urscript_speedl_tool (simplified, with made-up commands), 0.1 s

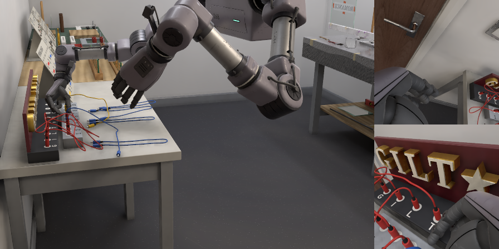R -468 566 1722, 51 74 -44, -79 20 -58, 7, tips 15 31 124, 22 62 125, 5 43 71, -11 41 65, -27 38 58. L -126 279 1134, -9 46 88, 75 -55 36, 96, tips 15 12 123, 26 -105 124, 5 -106 125, -16 -106 122, -40 -102 103. Base. Camera 648, 0 34 94, 100 0 0

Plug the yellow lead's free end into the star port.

right: speedl(in_tool([0.050, -0.027, -0.080, -0.05, -0.43, -0.80]), a=5)
right: rq_move(225)
right: set_thumb([0.000, 0.000, 0.000])
right: set_index([0.000, 0.000, 0.000])
right: set_middle([0.000, 0.000, 0.000])
right: set_ring([0.000, 0.000, 0.000])
right: set_little([0.000, 0.000, 0.000])
left: speedl(in_tool([0.000, 0.000, 0.000, 0.00, 0.00, 0.00]), a=5)
left: rq_move(0)
left: set_thumb([0.000, 0.000, 0.000])
left: set_index([0.000, 0.000, 0.000])
left: set_middle([0.000, 0.000, 0.000])
left: set_ring([0.000, 0.000, 0.000])
left: set_little([0.000, 0.000, 0.000])
set_base([0.000, 0.000, 0.00])
